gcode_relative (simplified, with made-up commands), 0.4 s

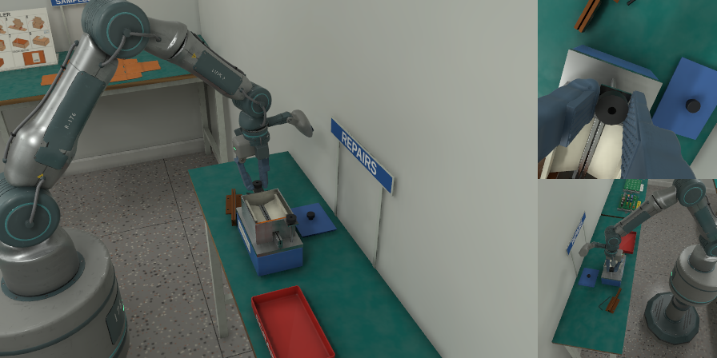R 543 268 156, 6 3 -100, 97 24 7, 25. Base. Camera 438 -901 898, 9 84 -53, 99 -13 -3

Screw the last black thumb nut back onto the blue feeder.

G91 G1 X-2.2 Y-9.9 Z-0.1 A-0.4 B-0.1 C-48.0 S19.4
